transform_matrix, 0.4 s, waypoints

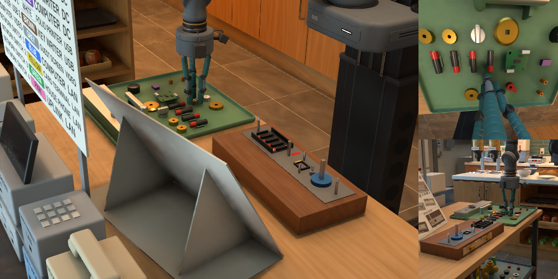R 489 -111 843, 0 0 -100, 68 -73 0, 19. Camera 1228 1229 1567, -44 -75 -49, -86 50 1
matrix: 0.734 0.679 0.004 0.489 0.679 -0.734 -0.003 -0.111 0.001 0.005 -1.000 0.843; gripper: 0.019

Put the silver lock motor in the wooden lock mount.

matrix: 0.799 0.601 0.007 0.488 0.601 -0.799 -0.004 -0.101 0.003 0.007 -1.000 0.897; gripper: 0.009
